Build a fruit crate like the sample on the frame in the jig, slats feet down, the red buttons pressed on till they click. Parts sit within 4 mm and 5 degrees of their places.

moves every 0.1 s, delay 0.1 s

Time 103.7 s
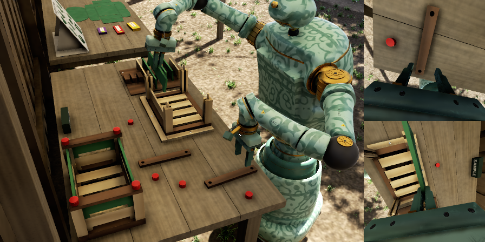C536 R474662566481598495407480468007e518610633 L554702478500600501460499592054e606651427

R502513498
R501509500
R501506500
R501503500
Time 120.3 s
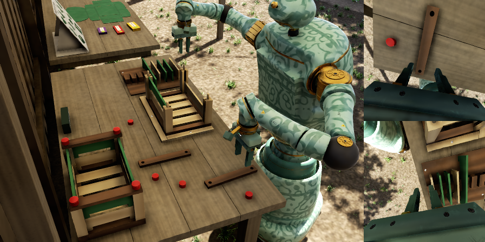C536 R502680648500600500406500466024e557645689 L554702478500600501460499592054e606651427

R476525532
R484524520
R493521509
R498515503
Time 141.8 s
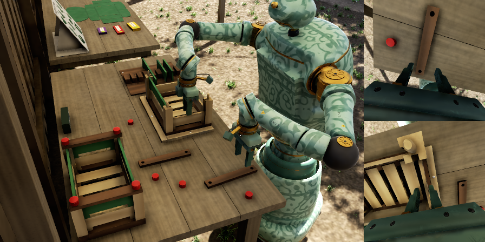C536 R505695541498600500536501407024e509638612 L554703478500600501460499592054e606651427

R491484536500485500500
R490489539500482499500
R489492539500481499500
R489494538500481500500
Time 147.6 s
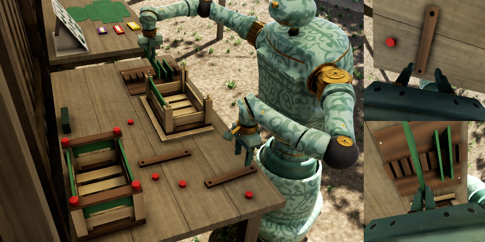C536 R465685635502600503594497534007e528629666 L554703478500600501460499592054e606651427

R522475455500500497500e494481485
R525477455501500497500e494485485
R527478456501500496500e493486483
R528480457501500496500
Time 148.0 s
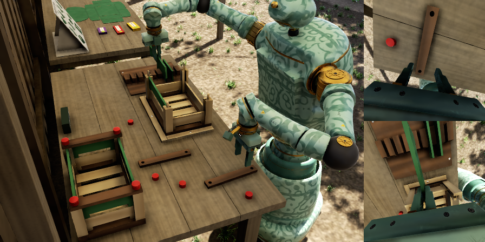C536 R474674616507600504594492533007e526622660 L554702478500600501460499592054e606651427

R531482458501500497500
R535485458500500497500
R536487460500500496500
R539489463501500496500
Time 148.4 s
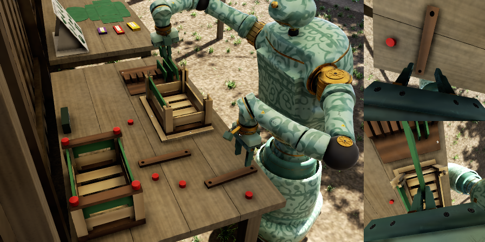C536 R487667598511599506594488533007e523617653 L554703478500600501460499592054e606651427

R541492466501500497500
R542497470500500497500
R540502475500500497500
R530508483
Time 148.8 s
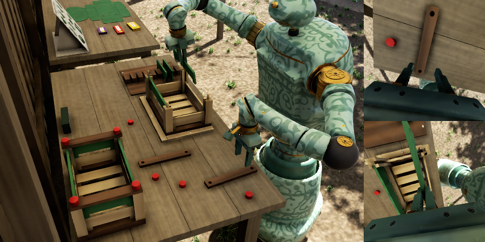C536 R504663582515599507593483533007e520615646 L554702478500600501460499592054e606651427

R519511491
R509510497
R503507499
R500504500
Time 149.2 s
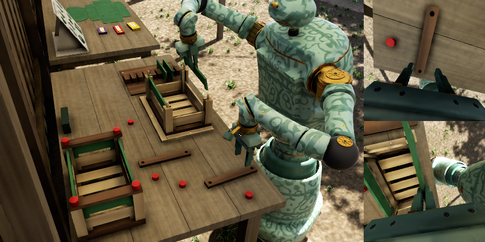C536 R513667577517598507593482533007e519617644 L554702478500600501460499592054e606651427

hold
hold
hold
R501505499501500501500
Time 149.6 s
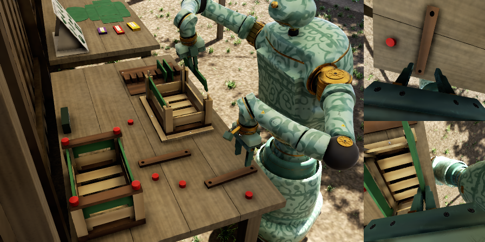C536 R513668577517598507593482533007e518618644 L554702478500600501460499592054e606651427

R501510499502500501500
R500512500
R500512501
R500509501
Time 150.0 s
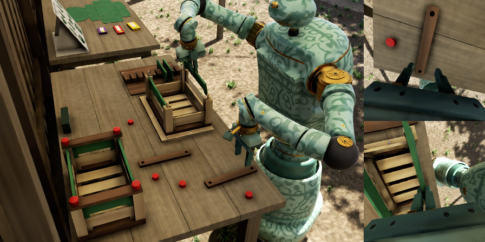C536 R513673577516598509593482532007e517619643 L554703478500600501460499592054e606651427

R501506500
R501503498
R502501497
R501501498499500500500
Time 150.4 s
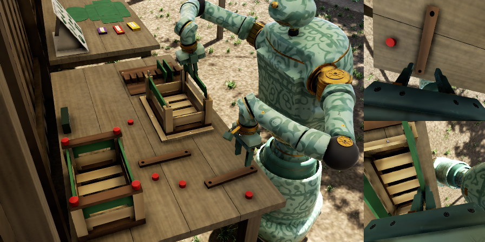C536 R513675577516598509593482532007e517621643 L554702478500600501460499592054e606651427

R500502499498500499500
R497502500
R496502500499500501500
R499502501498500505500
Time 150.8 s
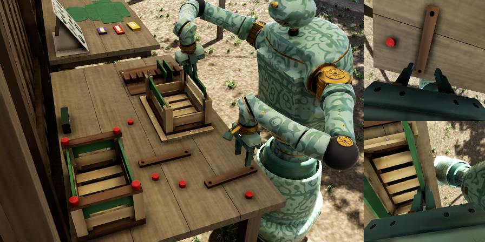C536 R513676576517598507593481533007e517622643 L554702478500600501460499592054e606651427

R503503503497500509500
R505504503496500512500
R506504502495500512500
R505502501497500507500
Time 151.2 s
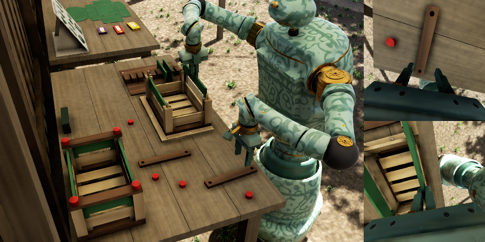C536 R513678577505600503594494534007e518623647 L554702478500600501460499592054e606651427

hold
hold
hold
R501508501
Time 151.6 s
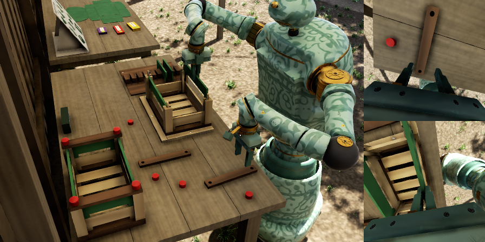C536 R514678577499600500594501534007e519624649 L554703478500600501460499592054e606651427

R501516501
R500521501
R500521500
R501516500
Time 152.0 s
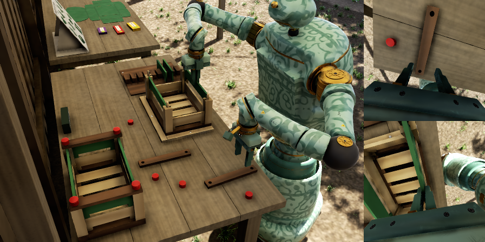C536 R514684577500600500594500534007e518627649 L554702478500600501460499592054e606651427

R500510500500500501517
R500504500
hold
hold
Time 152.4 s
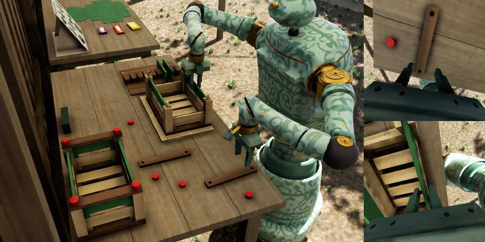C536 R515690577499600500594501534024e517629649 L554702478500600501460499592054e606651427

R501498500
R501490501
R500480501
R498467502
R495457503
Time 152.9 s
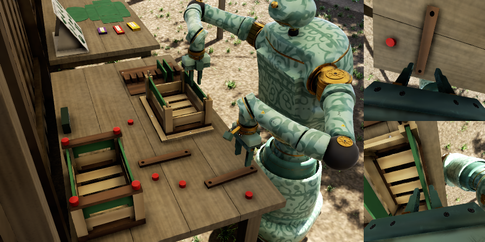C536 R514685577499600500594501534024e518627649 L554703478500600501460499592054e606651427

R488454508500500499500
R480457515
R473464523
R469470529
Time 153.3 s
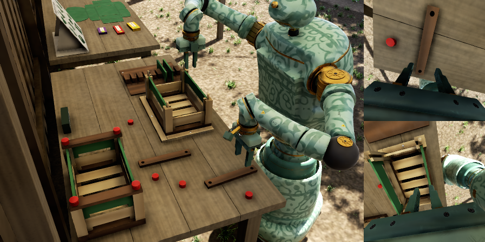C536 R507665582500600500594500534024e522619652 L554703478500600501460499592054e606651427

R469480536
R471488541
R474497546
R478505548
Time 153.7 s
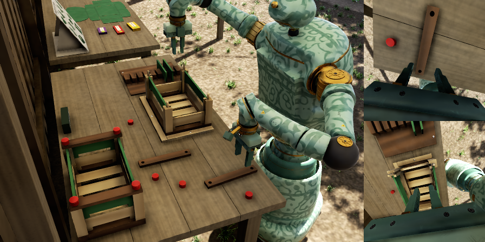C536 R496657596500600500594500534024e528616660 L554703478500600501460499592054e606651427

R483512549
R487516549
R490520549
R493524548
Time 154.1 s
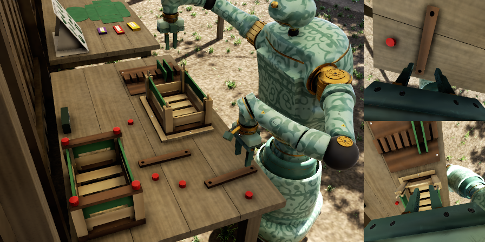C536 R487662619500600500594500534024e534622670 L554702478500600501460499592054e606651427

R496527546
R497530545
R499533543
R500536538501500500500
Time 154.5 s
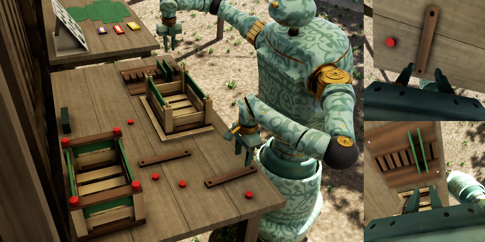C536 R486673637500600500594500534024e543631680 L554702478500600501460499592054e606651427

R500539530
R499538521
R500531511
R501523504
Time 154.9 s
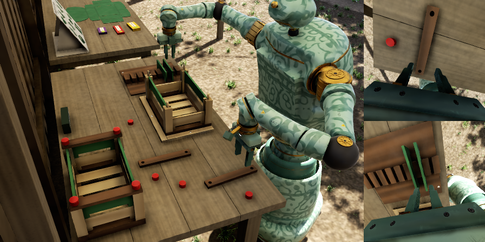C536 R486691651501600501594499534024e549640685 L554702478500600501460499592054e606651427

R501513501
R500507500
R500503500
hold
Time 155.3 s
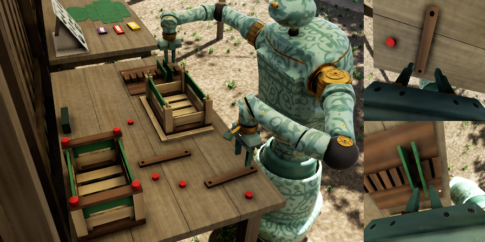C536 R486697651500600501594499534024e549641685 L554702478500600501460499592054e606651427

hold
R497501509
R494504517
R493511519
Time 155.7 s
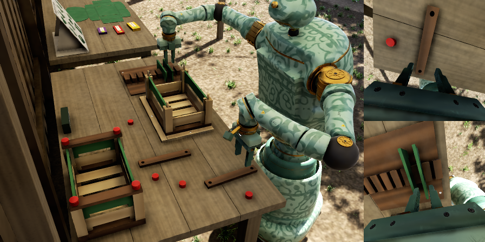C536 R485697654500600501594499534024e550641685 L554702478500600501460499592054e606651427

R494517516
R497520509
R499519503
R500513501
